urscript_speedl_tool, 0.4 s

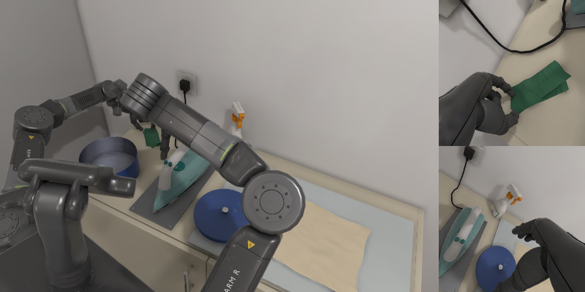R -77 539 597, 0 100 0, 58 0 81, 96, tips 15 -12 123, 21 106 124, 4 106 125, -13 107 122, -28 104 102. L -276 834 1001, 3 100 1, -91 3 -42, 7, tips 14 -42 122, 21 -84 125, 6 -44 66, -10 -41 58, -21 -40 53. Camera 836, 3 68 74, 100 -4 0

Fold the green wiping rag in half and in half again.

speedl(in_tool([0.000, 0.000, 0.000, 0.00, 0.00, 0.00]), a=5) # right
rq_move(0) # right
set_thumb([0.000, 0.000, 0.000]) # right
set_index([0.000, 0.000, 0.000]) # right
set_middle([0.000, 0.000, 0.000]) # right
set_ring([0.000, 0.000, 0.000]) # right
set_little([0.000, 0.000, 0.000]) # right
speedl(in_tool([0.015, -0.008, -0.072, -0.04, -0.01, -0.11]), a=5) # left
rq_move(236) # left
set_thumb([0.000, 0.000, 0.000]) # left
set_index([0.000, 0.000, 0.000]) # left
set_middle([0.000, 0.000, 0.000]) # left
set_ring([0.000, 0.000, 0.000]) # left
set_little([0.000, 0.000, 0.000]) # left
